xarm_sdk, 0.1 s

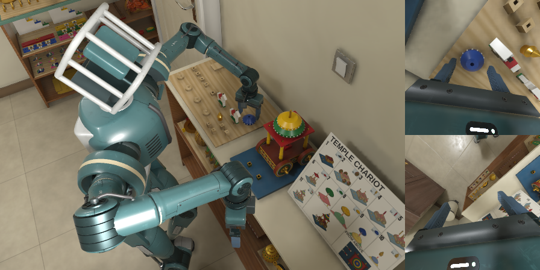R 392 -277 345, 0 0 -100, 0 100 0, 110. L 403 397 51, 0 0 -100, -89 46 0, 72. Base. Camera 432 -731 1238, -14 64 -76, 99 11 -9
right.set_servo_cartesian([392.0, -276.8, 345.0, 180.0, 0.0, -180.0])
right.set_gripper_position(850)
left.set_servo_cartesian([402.7, 396.5, 51.3, 179.9, 0.0, -117.1])
left.set_gripper_position(556)
base.move(0.0, 0.0, 0.0)

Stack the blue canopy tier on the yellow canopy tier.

right.set_servo_cartesian([392.2, -276.7, 344.9, 180.0, 0.0, -180.0])
left.set_servo_cartesian([403.7, 396.3, 34.3, 179.9, -0.1, -117.0])
base.move(0.1, 0.0, 0.0)
